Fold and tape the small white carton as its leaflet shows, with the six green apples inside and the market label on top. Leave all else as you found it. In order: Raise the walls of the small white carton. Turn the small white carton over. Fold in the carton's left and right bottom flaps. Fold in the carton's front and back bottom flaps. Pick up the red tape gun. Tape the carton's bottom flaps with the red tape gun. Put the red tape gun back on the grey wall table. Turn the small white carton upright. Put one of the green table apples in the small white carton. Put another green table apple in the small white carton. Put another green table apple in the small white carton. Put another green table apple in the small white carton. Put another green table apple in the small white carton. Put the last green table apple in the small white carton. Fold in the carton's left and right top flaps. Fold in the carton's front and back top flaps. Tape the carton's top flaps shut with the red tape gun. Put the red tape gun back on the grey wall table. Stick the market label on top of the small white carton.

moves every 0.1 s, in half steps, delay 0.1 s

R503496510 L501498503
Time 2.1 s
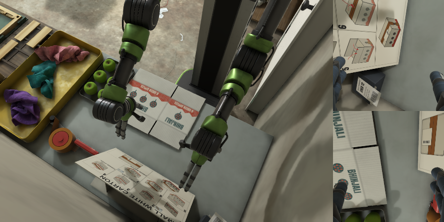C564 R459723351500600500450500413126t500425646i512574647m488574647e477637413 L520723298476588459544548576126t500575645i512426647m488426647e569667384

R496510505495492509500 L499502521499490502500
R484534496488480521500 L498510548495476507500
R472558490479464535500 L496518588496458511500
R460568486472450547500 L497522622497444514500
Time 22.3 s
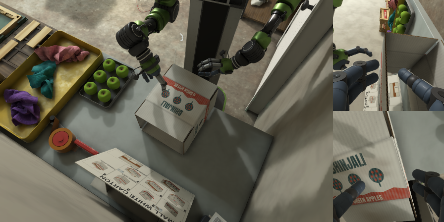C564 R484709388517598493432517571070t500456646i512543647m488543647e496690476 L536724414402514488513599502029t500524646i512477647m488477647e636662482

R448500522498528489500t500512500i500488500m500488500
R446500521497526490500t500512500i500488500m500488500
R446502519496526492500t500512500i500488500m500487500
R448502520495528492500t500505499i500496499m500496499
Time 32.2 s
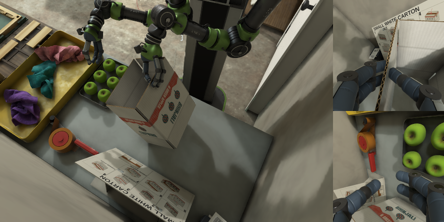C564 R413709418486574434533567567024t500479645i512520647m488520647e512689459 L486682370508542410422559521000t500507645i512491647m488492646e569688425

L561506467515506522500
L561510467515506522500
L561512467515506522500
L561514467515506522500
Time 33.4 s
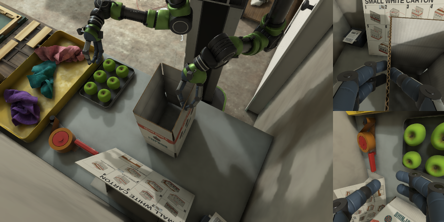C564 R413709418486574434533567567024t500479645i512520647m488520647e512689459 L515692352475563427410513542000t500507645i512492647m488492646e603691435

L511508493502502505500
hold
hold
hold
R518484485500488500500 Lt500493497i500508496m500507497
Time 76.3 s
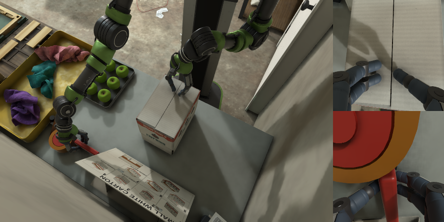C564 R397760336518598489550500587016t500484645i512517646m488517646e444667418 L507704377490589457415514550017t500516644i512481646m488482645e589692439

R505468510493500485500
R507444517484500473500t500530483i500474489
R509426522476500461500
R512414526473500456500i500475489
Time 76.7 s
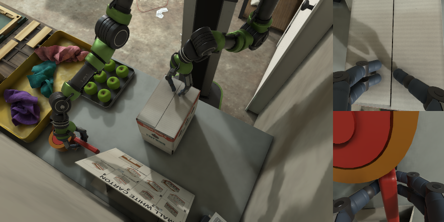C564 R397754338529595484550499587015t500484645i512517646m488517646e444669421 L507704377490590457415514550017t500516644i512481646m488482645e589692439

R515412524473500452500
R517414523473500452500
R518418521471500451500
R521422518471500451500
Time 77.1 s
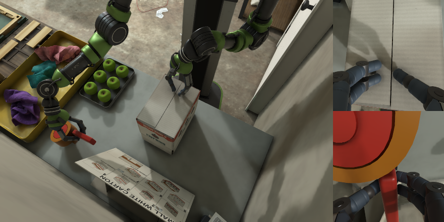C564 R400739342554579470550500587015t500484645i512517646m488517646e442673429 L507704377490589457415515550017t500516644i512481646m488482645e589692439

R524426515473500452500
R530430511473500452500
R534434506473500452500
R538436501473500452500
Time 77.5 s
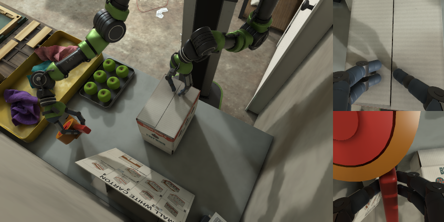C564 R405725344574553458550500587015t500484645i512517646m488517646e440673433 L507704377490590457415515550017t500516644i512481646m488482645e589692439

R548434492476500453500
R557430482485502454500
R569422467500504460500i500473487
R579412456513506464500
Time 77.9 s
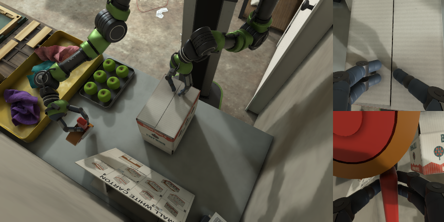C564 R414713341584524452550496586015t500485644i512517647m488517646e441674434 L507704377490590457415515550017t500516644i512481646m488482645e589692439

R585408448521508471500
R586406444521510476500
R586406444516510478500
R587408442512510479500
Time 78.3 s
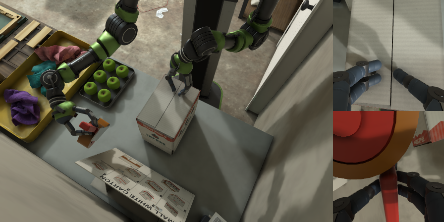C564 R428697332586514450552477582015t500484644i512517646m488517646e450679435 L507704377490590457415514550017t500516644i512481646m488482645e589692439

R587410440506510479500
R587412436502508477500
R584416432499508474500
R584418430497506473500
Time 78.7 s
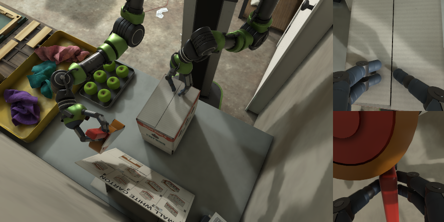C564 R442683322584506446553468579015t500484644i512517646m488517646e457681434 L507704377490590457415514550017t500516644i512481646m488482645e589692439

R583422428496506471500
R581424429494504470500
R571434438495504473500
R557448455495502479500
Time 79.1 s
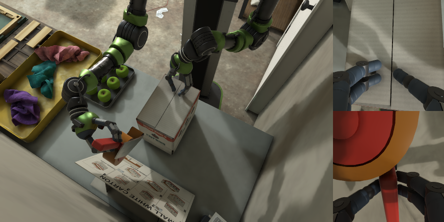C564 R458668307582488443548460578015t500484644i512517646m488517646e462680428 L507704377489590457415514550017t500516644i512481646m488482645e589692439

R534470476498502489500
hold
hold
hold
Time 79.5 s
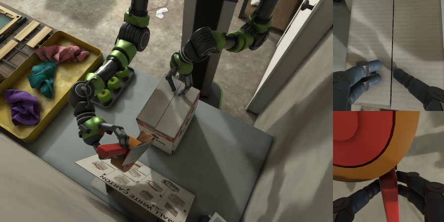C564 R463663302580481443546458578015t500484644i512517646m488517646e464679425 L507704377489590457415514550017t500516644i512481646m488482645e589692439

hold
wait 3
R503496503
hold
hold
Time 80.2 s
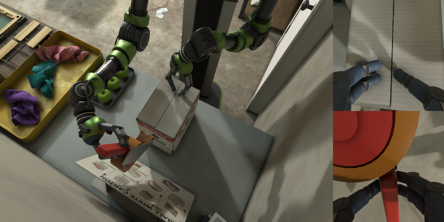C564 R463663302580481443546458578015t500484644i512517646m488517646e464679425 L507704377489590457415514550017t500516644i512481646m488482645e589692439

Rt500529484
R502498501501500498500
hold
R506508502501496498500
R514522503499492497500
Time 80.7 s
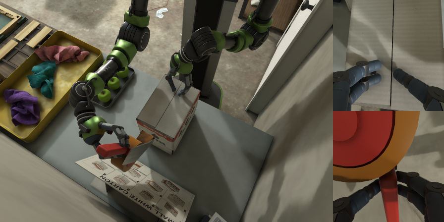C564 R463663303580481443546458578015t500484644i512517646m488517646e464679425 L507704377489590457415514550017t500516644i512481646m488482645e589692439

R517538506499490497500
R518550509499490497500
R515554512
R512556513
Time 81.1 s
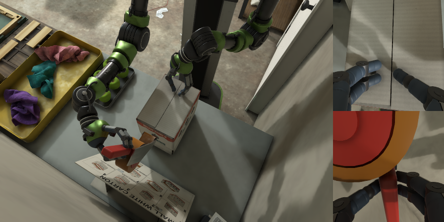C564 R466669303582479447541458581015t500484644i512517646m488517646e464679425 L507704377489590457415514550017t500516644i512481646m488482645e589692439

R510554514
R510550514
R508536513510500495500
R507516511524500487500
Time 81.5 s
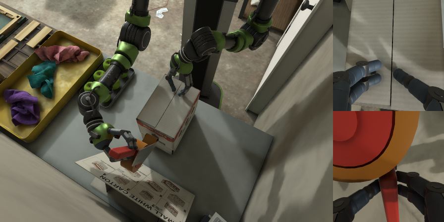C564 R467679305583479448540458581015t500484644i512517646m488517646e465680427 L507704377489590457415514550017t500516644i512481646m488482645e589692439

R507504511540500478500
R506498513550500473500m500476488
R508500513553500472500
R506500513549500475500i500479490m500474488
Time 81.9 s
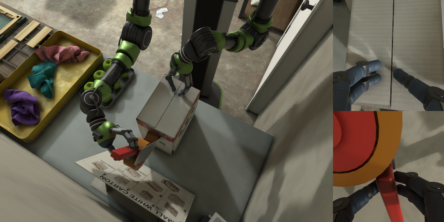C564 R468681307581480444534439571016t500483645i512514645m488518646e466682429 L507704377489590457415514550017t500516644i512481646m488482645e589692439

R508488513534498482500t500532483i500482491
R510472514t500534482i500485493
R509458516508498496500
R511452517503498499500i500487494m500473488
